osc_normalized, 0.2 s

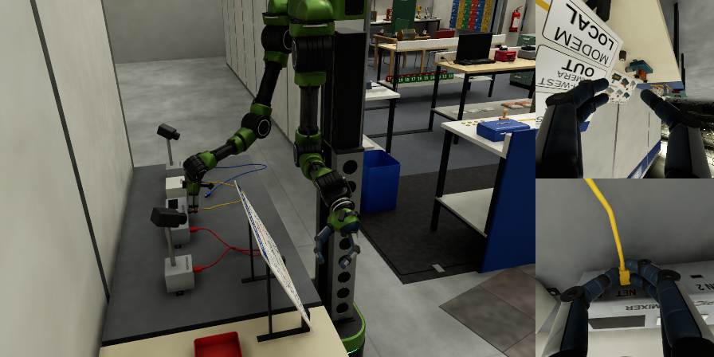R 524 -26 47, 14 0 -99, 0 100 0, 7, tips 0 -14 144, 12 7 146, -12 12 145. L 167 696 229, 51 64 -58, -79 62 0, 44, tips 0 31 145, 12 -30 146, -12 -30 147. Base. Camera 505 1548 899, -18 -89 -42, -98 21 -3

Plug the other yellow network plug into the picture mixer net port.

[-0.027, -0.001, -0.003, 0.000, 0.000, 0.000, 1.00, 0.000, 0.000, 0.000, 0.000, 0.000, 0.000, 0.000, 0.000, 0.000, 0.007, 0.000, -0.001, 0.000, 0.000, 0.000, 0.30, 0.000, 0.000, 0.000, 0.000, 0.000, 0.000, 0.000, 0.000, 0.000, 0.003, 0.000, 0.000]
